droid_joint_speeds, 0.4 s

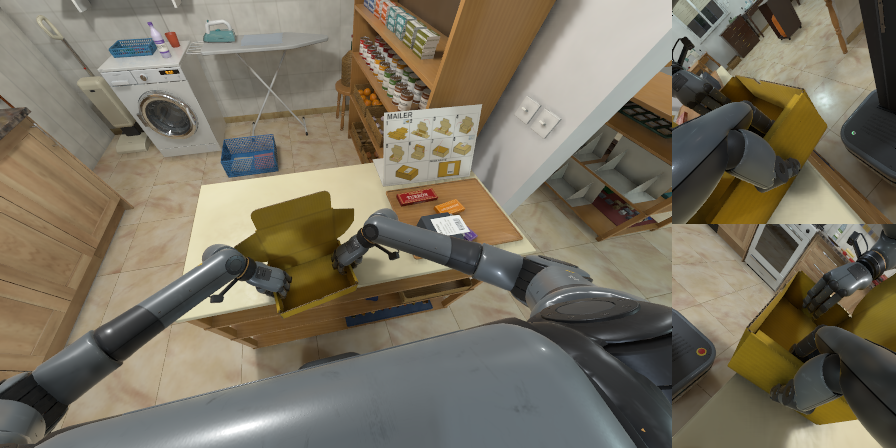R joints 19 48 -50 103 78 -58 -62, 417 -120 876, 0 0 -100, -15 99 0, 7, tips 19 38 124, 25 61 125, 6 61 124, -14 63 121. L joints 17 49 -50 108 78 -60 -68, 383 119 875, 1 0 -100, 27 96 0, 2, tips 23 -38 123, 25 -61 125, 6 -52 125, -14 -64 123. Torso joints 836. Base. Head -12 55. Camera 119 -16 1580, 56 -12 -82, -21 -98 0

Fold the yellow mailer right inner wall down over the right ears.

[-0.01, -0.01, 0.00, -0.03, 0.00, 0.01, -0.03, 1.00, 0.001, 0.011, -0.006, -0.001, -0.016, -0.002, 0.000, 0.000, 0.000, 0.000, 0.000, 0.000, 0.00, 0.00, 0.00, 0.00, 0.00, 0.00, 0.00, 1.00, 0.000, 0.000, 0.000, 0.000, 0.000, 0.000, 0.000, 0.000, 0.000, 0.000, 0.000, 0.000, 0.000, 0.000, 0.000, 0.000, 0.00, 0.00]
